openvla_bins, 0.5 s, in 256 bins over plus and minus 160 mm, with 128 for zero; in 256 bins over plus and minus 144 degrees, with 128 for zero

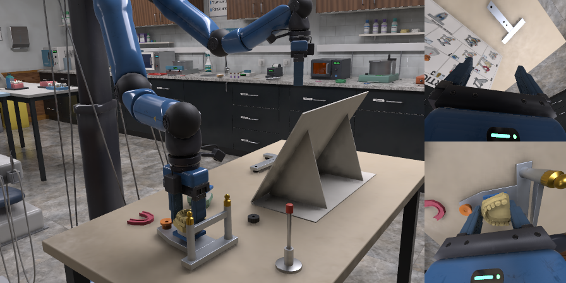R -54 172 856, 3 97 25, 73 15 -67, 58. L 276 -197 1256, 4 97 25, 22 -26 94, 94. Base. Camera 439, -4 -97 -25

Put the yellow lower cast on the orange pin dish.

128 135 130 128 128 128 131 128 128 128 128 128 128 255 128 128 128
